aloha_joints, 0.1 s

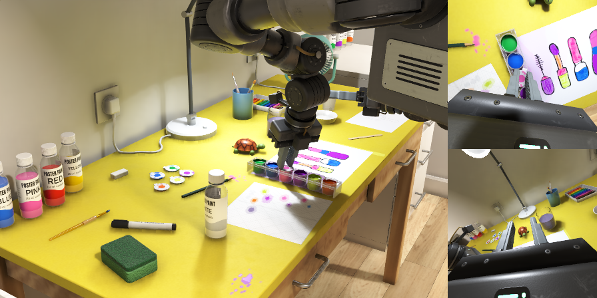R joints 35 49 -93 111 49 -16 -121, 535 -191 169, 89 46 -7, 42 -86 -29, 33. L joints 75 1 -112 90 -63 -35 -15, 495 0 46, 34 -7 -94, -20 -98 0, 14. Torso joints 772. Camera -398 806 591, 75 -53 -40, -57 -82 1
[1.309, 0.013, -1.953, 1.564, -1.093, -0.606, -0.259, 0.13, 0.607, 0.849, -1.626, 1.932, 0.855, -0.275, -2.119, 0.30, 0.772]

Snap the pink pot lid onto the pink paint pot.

[1.313, 0.016, -1.950, 1.567, -1.097, -0.596, -0.259, 0.13, 0.610, 0.850, -1.625, 1.934, 0.851, -0.278, -2.117, 0.30, 0.771]
